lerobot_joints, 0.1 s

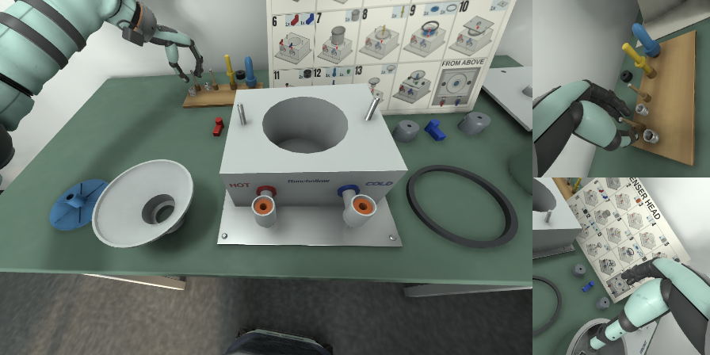R joints 145 103 -77 105 143 -102 46, 532 -309 220, 0 0 -100, 90 43 0, 81, tips 13 -10 103, 18 89 104, 3 90 105. L joints 110 66 -61 58 124 -82 3, 763 285 49, 0 0 -100, -81 59 0, 19, tips 13 -23 104, 20 -55 105, 5 -55 105. Torso joints 36. Base. Camera 317 14 286, 55 14 -83, 14 -99 -7
{"right_j1.pos": 145.0, "right_j2.pos": 102.7, "right_j3.pos": -76.5, "right_j4.pos": 104.6, "right_j5.pos": 142.6, "right_j6.pos": -102.2, "right_j7.pos": 45.9, "right_grip.pos": 100, "right_thumb_x.pos": 12.7, "right_thumb_y.pos": -10.5, "right_thumb_z.pos": 103.3, "right_index_x.pos": 17.8, "right_index_y.pos": 89.2, "right_index_z.pos": 104.2, "right_middle_x.pos": 3.4, "right_middle_y.pos": 89.8, "right_middle_z.pos": 105.2, "left_j1.pos": 109.5, "left_j2.pos": 66.1, "left_j3.pos": -60.7, "left_j4.pos": 58.0, "left_j5.pos": 123.7, "left_j6.pos": -81.5, "left_j7.pos": 3.5, "left_grip.pos": 24, "left_thumb_x.pos": 12.6, "left_thumb_y.pos": -23.5, "left_thumb_z.pos": 104.2, "left_index_x.pos": 19.6, "left_index_y.pos": -55.2, "left_index_z.pos": 104.9, "left_middle_x.pos": 5.1, "left_middle_y.pos": -55.5, "left_middle_z.pos": 104.9, "t1.pos": 36.3, "forward.pos": 0.0, "left.pos": 0.0, "turn_left.pos": 0.0}

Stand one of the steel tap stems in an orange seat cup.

{"right_j1.pos": 145.0, "right_j2.pos": 102.7, "right_j3.pos": -76.6, "right_j4.pos": 104.5, "right_j5.pos": 142.6, "right_j6.pos": -102.2, "right_j7.pos": 45.9, "right_grip.pos": 100, "right_thumb_x.pos": 12.6, "right_thumb_y.pos": -10.3, "right_thumb_z.pos": 103.3, "right_index_x.pos": 17.8, "right_index_y.pos": 89.0, "right_index_z.pos": 104.3, "right_middle_x.pos": 3.4, "right_middle_y.pos": 89.6, "right_middle_z.pos": 105.3, "left_j1.pos": 109.5, "left_j2.pos": 66.0, "left_j3.pos": -60.7, "left_j4.pos": 58.0, "left_j5.pos": 123.7, "left_j6.pos": -81.6, "left_j7.pos": 3.5, "left_grip.pos": 15, "left_thumb_x.pos": 12.6, "left_thumb_y.pos": -27.5, "left_thumb_z.pos": 104.2, "left_index_x.pos": 19.6, "left_index_y.pos": -51.2, "left_index_z.pos": 104.9, "left_middle_x.pos": 5.1, "left_middle_y.pos": -51.4, "left_middle_z.pos": 104.9, "t1.pos": 36.3, "forward.pos": 0.0, "left.pos": 0.2, "turn_left.pos": 0.0}
